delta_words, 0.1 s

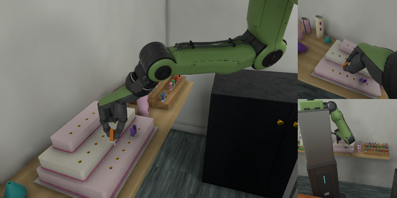R -108 342 449, -9 98 -18, -91 -1 42, 0, tips 15 36 124, 16 57 126, 7 44 65, -10 42 58. Base. Camera 478, -2 48 88, 100 4 0

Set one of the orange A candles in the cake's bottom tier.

R right 1 down 11 near 1 tipaway 0 open 1t501509497i501491497m500499501r500499501 B500500500
